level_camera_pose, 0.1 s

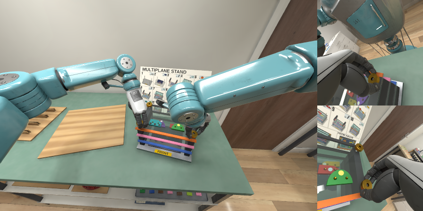R 132 339 251, 0 100 0, 84 0 55, 23, tips 14 26 124, 24 63 125, 6 64 125. L -78 339 305, 1 100 1, -54 0 84, 22, tips 15 -28 124, 24 -65 125, 7 -65 125. Base. Head 4 39. Camera 508, 0 63 77, 100 0 0
R533585313500600500584500555023t500500500i500500500m500500500 L480585326501600501446500584022t500500500i500500500m500500500 B500500500 E500500

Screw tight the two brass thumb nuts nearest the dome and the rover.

R533585313500600500599500514008t501514497i499493498m500496499 L481585326500600500486500599007t498490497i499507498m500505498
